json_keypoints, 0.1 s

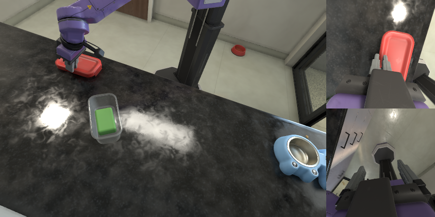R 358 16 1153, 0 0 -100, 0 -100 0, 94. L 723 260 884, 22 -23 -95, -71 -70 0, 11. Camera 705 856 1404, -35 -47 -81, -89 44 13
{"right": {"points": [357.7, 16.0, 1272.5, 357.7, 73.1, 1152.6, 357.7, -40.9, 1152.5]}, "left": {"points": [695.9, 287.0, 998.2, 711.8, 248.8, 884.5, 733.9, 270.6, 884.5]}}

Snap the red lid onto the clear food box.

{"right": {"points": [358.5, 16.4, 1272.4, 358.4, 73.5, 1152.4, 358.4, -40.5, 1152.4]}, "left": {"points": [696.1, 286.8, 998.1, 715.9, 252.6, 884.3, 730.1, 266.7, 884.3]}}
